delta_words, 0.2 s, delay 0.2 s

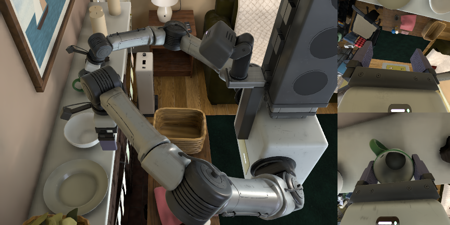R -332 885 971, -42 91 -1, -1 0 100, 79. L -154 676 524, 0 100 0, -2 0 100, 94. Base. Camera 2383, 0 75 66, 100 0 0

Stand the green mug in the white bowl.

R right 2 up 26 near 8 cw 1 close 5
